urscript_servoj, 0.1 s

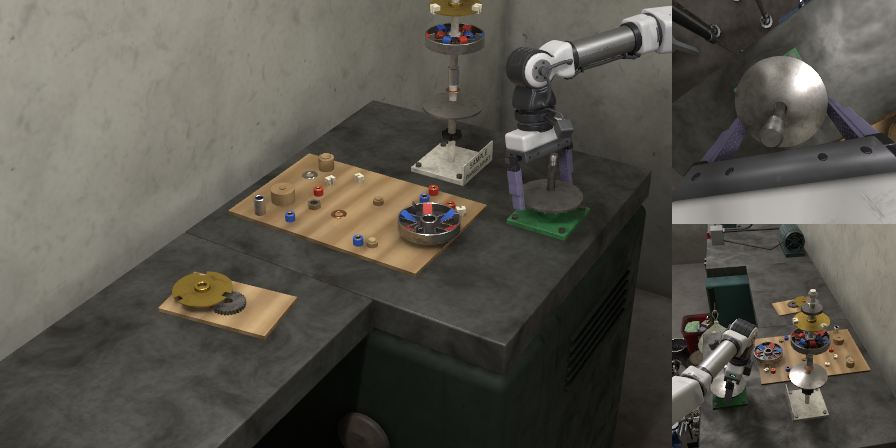R joints 81 97 -90 122 -71 88 -104, 587 -107 906, -18 15 -97, 60 80 2, 110. Torso joints 621. Base. Camera 463 1551 1856, 25 -81 -52, -96 -27 -3
servoj([1.4137, 1.6940, -1.5781, 2.1251, -1.2381, 1.5387, -1.8081])
rq_move(0)
set_torso([0.621])
set_base([0.000, 0.000, 0.0000])

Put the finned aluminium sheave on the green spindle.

servoj([1.4064, 1.6946, -1.5746, 2.1038, -1.2339, 1.5438, -1.8182])
set_base([0.000, 0.000, -0.0002])
